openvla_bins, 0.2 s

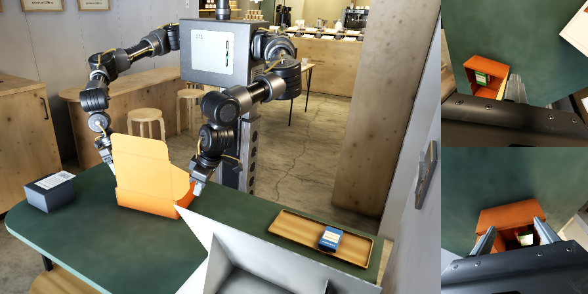R -347 93 1178, 40 88 26, 32 -40 86, 80. L -69 132 948, -28 76 59, -32 51 -80, 0. Base. Camera 672, 2 -91 -42

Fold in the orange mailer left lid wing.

128 135 131 128 128 128 184 115 130 131 133 129 127 0 128 128 128
